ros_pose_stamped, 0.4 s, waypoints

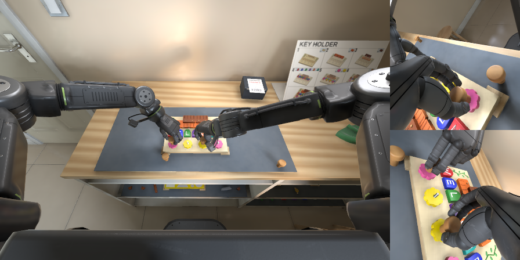R 442 -32 66, -1 -2 -100, 72 69 -2, 26, tips 13 21 104, 20 59 105, 5 59 105, -8 36 47, -19 35 42. L 443 96 66, 1 2 -100, 42 91 2, 26, tips 14 -20 105, 20 -59 105, 5 -58 106, -8 -36 47, -18 -35 43. Base. Head 0 54. Camera 127 0 570, 59 0 -81, 0 -100 0
right_pose: {position: {x: 0.4419, y: -0.0322, z: 0.0661}, orientation: {x: -0.394, y: -0.919, z: 0.012, w: 0.002}}
right_gripper: {position: 0.0256}
right_thumb: {thumb_x: 0.0126, thumb_y: 0.0205, thumb_z: 0.1045}
right_index: {index_x: 0.0205, index_y: 0.0586, index_z: 0.1051}
right_middle: {middle_x: 0.0046, middle_y: 0.0588, middle_z: 0.1051}
right_ring: {ring_x: -0.0083, ring_y: 0.0360, ring_z: 0.0466}
right_little: {little_x: -0.0185, little_y: 0.0349, little_z: 0.0424}
left_pose: {position: {x: 0.4433, y: 0.0956, z: 0.0663}, orientation: {x: 0.215, y: 0.977, z: 0.011, w: 0.002}}
left_gripper: {position: 0.0263}
left_thumb: {thumb_x: 0.0137, thumb_y: -0.0198, thumb_z: 0.1048}
left_index: {index_x: 0.0200, index_y: -0.0590, index_z: 0.1046}
left_middle: {middle_x: 0.0054, middle_y: -0.0584, middle_z: 0.1055}
left_ring: {ring_x: -0.0085, ring_y: -0.0359, ring_z: 0.0472}
left_little: {little_x: -0.0183, little_y: -0.0353, little_z: 0.0426}
base: {forward: 0.0000, left: 0.0000, turn_left: 0.000}
head: {pan: 0.001, tilt: 0.941}

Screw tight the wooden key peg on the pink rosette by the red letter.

right_pose: {position: {x: 0.4448, y: -0.0326, z: 0.0685}, orientation: {x: -0.116, y: -0.993, z: 0.003, w: 0.000}}
right_gripper: {position: 0.0281}
right_thumb: {thumb_x: 0.0122, thumb_y: 0.0190, thumb_z: 0.1045}
right_index: {index_x: 0.0204, index_y: 0.0602, index_z: 0.1051}
right_middle: {middle_x: 0.0047, middle_y: 0.0597, middle_z: 0.1051}
right_ring: {ring_x: -0.0084, ring_y: 0.0353, ring_z: 0.0472}
right_little: {little_x: -0.0183, little_y: 0.0349, little_z: 0.0423}
left_pose: {position: {x: 0.4429, y: 0.0968, z: 0.0680}, orientation: {x: -0.078, y: 0.997, z: 0.003, w: 0.001}}
left_gripper: {position: 0.0267}
left_thumb: {thumb_x: 0.0141, thumb_y: -0.0198, thumb_z: 0.1048}
left_index: {index_x: 0.0201, index_y: -0.0570, index_z: 0.1046}
left_middle: {middle_x: 0.0053, middle_y: -0.0595, middle_z: 0.1055}
left_ring: {ring_x: -0.0089, ring_y: -0.0354, ring_z: 0.0469}
left_little: {little_x: -0.0179, little_y: -0.0353, little_z: 0.0424}
base: {forward: 0.0000, left: -0.0001, turn_left: -0.001}
